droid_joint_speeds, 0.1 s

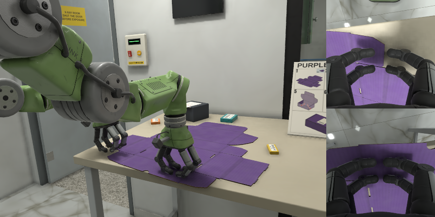R joints -13 -9 46 52 34 -107 -45, 479 -105 -4, 1 0 -100, -3 100 0, 10, tips 18 -14 127, 18 12 127, -18 12 127, -18 -12 127. L joints 4 -7 29 74 55 -120 -50, 466 167 15, 1 -24 -97, -4 97 -24, 20, tips 18 18 131, 18 -18 131, -18 -18 131, -18 18 131. Torso joints 782. Base. Camera -61 -537 352, 73 64 -22, 65 -76 -6

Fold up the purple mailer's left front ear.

[0.02, 0.02, -0.02, -0.01, -0.01, 0.01, -0.03, 0.86, 0.000, 0.000, 0.000, 0.000, 0.000, 0.000, 0.000, 0.000, 0.000, 0.000, 0.000, 0.000, -0.02, 0.08, -0.14, -0.09, -0.13, 0.23, -0.15, 0.84, 0.000, 0.000, 0.000, 0.000, 0.000, 0.000, 0.000, 0.000, 0.000, 0.000, 0.000, 0.000, 0.000, 0.000, 0.000, 0.00]
